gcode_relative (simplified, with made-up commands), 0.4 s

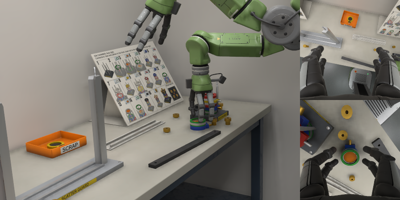R 470 -4 46, 0 0 -100, -71 71 0, 66, tips 18 -41 147, 18 40 147, -18 41 147, -18 -41 146. L 469 321 348, 47 8 -88, 17 -98 0, 126, tips 18 74 147, 18 -74 147, -18 -74 147, -18 74 147. Base. Camera -234 1352 478, 55 -80 -23, -83 -55 -5

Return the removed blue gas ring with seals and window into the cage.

T1 G91 G1 X-0.7 Y-0.7 Z-28.9 A-0.1 B-0.1 C-1.3 S54.1
T1 M100 (thumb) 0.0 8.3 0.4
T1 M100 (index) 0.0 -8.3 0.0
T1 M100 (middle) 0.0 -7.9 -0.4
T1 M100 (ring) 0.0 7.9 0.0
